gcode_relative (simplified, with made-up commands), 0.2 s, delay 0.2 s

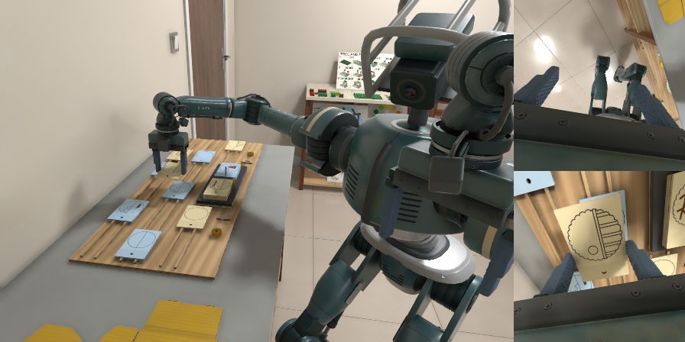R 339 -587 98, 2 0 -100, -69 72 -1, 73. L 357 215 308, 0 0 -100, 0 -100 0, 110. Base. Camera 717 336 560, -55 -71 -43, -79 61 2

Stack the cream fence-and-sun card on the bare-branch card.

T1 G91 G1 X-30.4 Y30.4 Z0.1 A0.3 B0.2 C0.9 S63.0
